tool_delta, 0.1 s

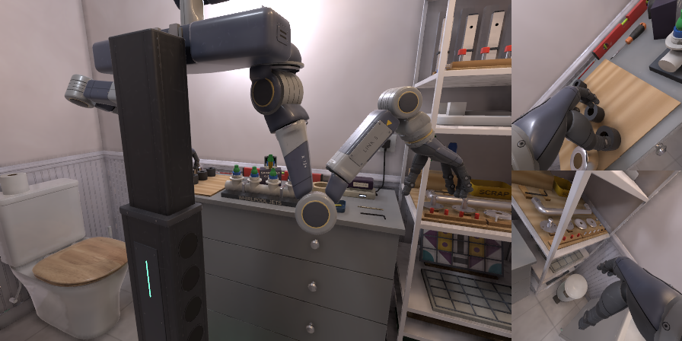R 424 200 604, -1 100 0, 100 1 2, 96, tips 15 -12 123, 21 106 124, 4 106 125, -13 107 122, -28 104 102. L -321 283 1211, 0 100 0, -57 0 -82, 69, tips 15 -5 125, 23 -89 125, 6 -89 125, -10 -41 66, -21 -39 59. Base. Camera 388, 0 24 97, 100 1 0

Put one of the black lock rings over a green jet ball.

R500500500 L477517517500500487499t500500500i500500500m500500500r500500500l500500500 B500500500
